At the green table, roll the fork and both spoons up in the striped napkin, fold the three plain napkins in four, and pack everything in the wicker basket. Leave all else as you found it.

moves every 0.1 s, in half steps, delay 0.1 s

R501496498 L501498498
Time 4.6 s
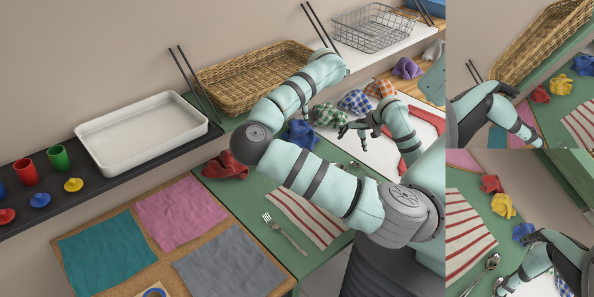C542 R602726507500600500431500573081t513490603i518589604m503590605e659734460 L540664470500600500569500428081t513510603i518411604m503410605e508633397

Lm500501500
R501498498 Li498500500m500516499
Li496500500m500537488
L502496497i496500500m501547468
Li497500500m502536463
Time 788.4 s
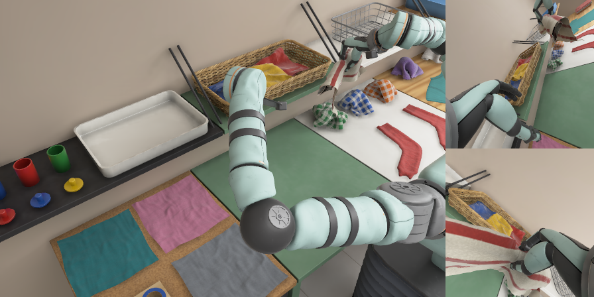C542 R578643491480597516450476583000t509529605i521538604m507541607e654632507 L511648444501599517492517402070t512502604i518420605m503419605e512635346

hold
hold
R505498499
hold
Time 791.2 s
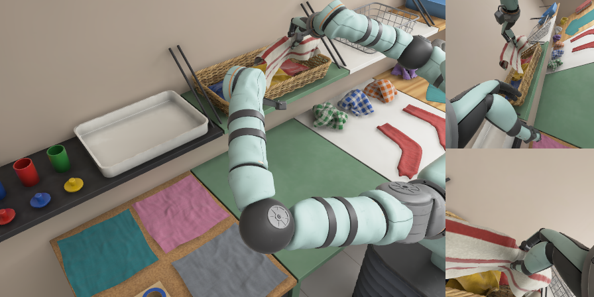C542 R542633512475591532477462590000t509529605i521538604m507541607e625634491 L510648444501598517492517402070t512502604i518420605m503419605e512635346

R467502545507500508500
R468506548507500508500
R470508547508500507500
R473510547509498508500
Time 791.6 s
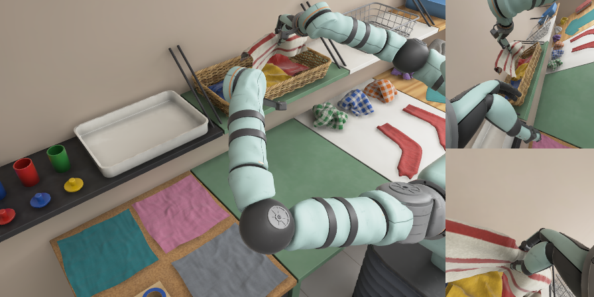C542 R533635522472589537480457588000t509529605i521538604m507541607e621634486 L510648444501599517492517402070t512502604i518420605m503419605e512635346

R475514543508498509500
R480516539507500508500
R484522532506500506500
R485530526
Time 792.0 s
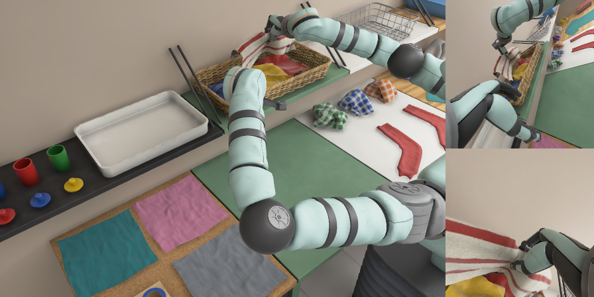C542 R527638532468585541482452586000t509529605i521538604m507541607e616635481 L511648444501599517492517402070t512502604i518420605m503419605e512635346

R491534520
R496536511
R500528507
R505518503
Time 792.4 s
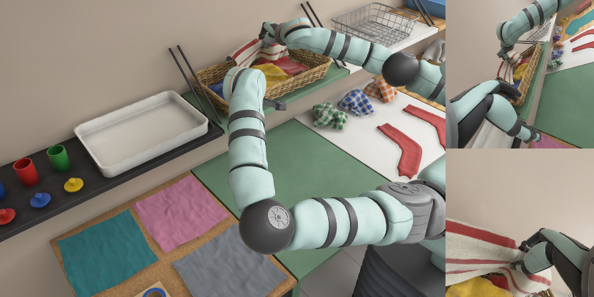C542 R523647538467584542482450585000t509529605i521538604m507541607e611639475 L510648444501599517492517402070t512502604i518420605m503419605e512635346

hold
hold
R506496497
hold
